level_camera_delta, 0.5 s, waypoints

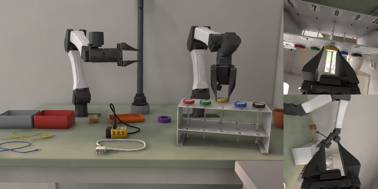R -15 42 1109, 100 -1 9, -2 -99 11, 40. L 296 191 923, -22 69 -69, 95 -1 -31, 38. Camera 352, 0 19 98, 100 0 0

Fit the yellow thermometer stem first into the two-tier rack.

R500500500500500500500 L500500500501500500518
